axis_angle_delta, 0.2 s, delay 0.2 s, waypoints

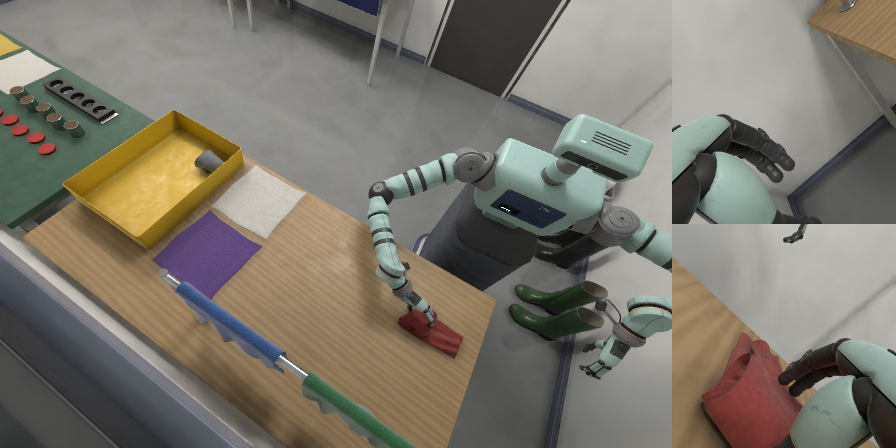R 550 -157 830, 13 40 -91, 28 86 42, 66, tips 13 0 105, 18 78 105, 3 78 105. L 493 269 972, 0 -1 -100, -100 0 0, 40, tips 13 -13 104, 18 -66 105, 3 -66 105. Base. Camera 968 -366 1832, -50 -17 -85, -46 88 10

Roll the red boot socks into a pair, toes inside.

right position: 0.0 0.1 -0.3; rotation: 0.97 -0.22 0.00 3.2; gripper: 5.7; thumb: 0.0 0.4 0.0; index: 0.0 -0.4 0.0; middle: 0.0 -0.6 0.0
left position: 0.0 0.0 0.0; rotation: 0.43 -0.54 -0.72 0.6; gripper: 4.0; thumb: 0.0 0.1 0.0; index: 0.0 0.0 0.0; middle: 0.0 0.0 0.0
base: 0.0 0.1 0.0
